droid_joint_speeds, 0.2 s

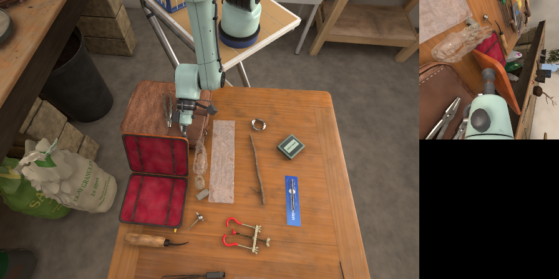R joints 70 40 15 134 -7 -48 89, 528 -536 137, 58 -59 -56, 27 -50 82, 40. Camera 811 -650 757, -34 26 -90, 62 78 0

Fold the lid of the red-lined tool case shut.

[0.08, 0.17, 0.20, -0.22, 0.10, -0.43, 0.27, 0.00]
